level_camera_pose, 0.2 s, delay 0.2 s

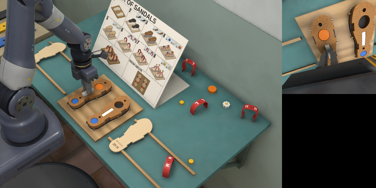R -205 1125 1029, 4 99 -12, 65 -12 -75, 11. Base. Camera 1176, 0 75 67, 100 0 0
R449781507504599488565488425011 B500500500

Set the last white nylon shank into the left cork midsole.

R449782506499600501565501424000
